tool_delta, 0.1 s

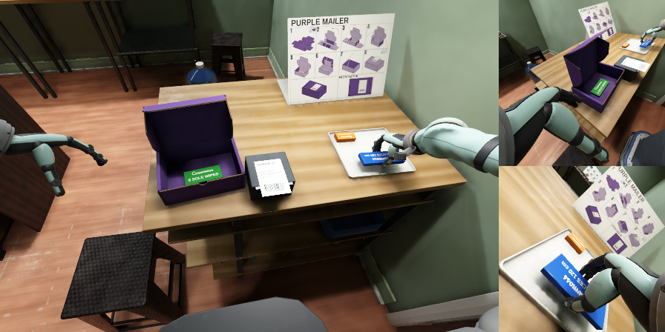R 415 523 454, 0 100 0, -13 0 99, 40, tips 13 12 105, 18 65 105, 3 65 105. L -321 362 260, 46 82 -35, -24 -26 -93, 81, tips 13 10 103, 18 -89 104, 3 -90 106. Base. Head -10 46. Camera 1386, 1 79 62, 100 -2 0

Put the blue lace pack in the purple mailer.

R501500487500500500485t501511498i499492499m500496499 L500500500500500500500t500500500i500500500m500500500 B500500500
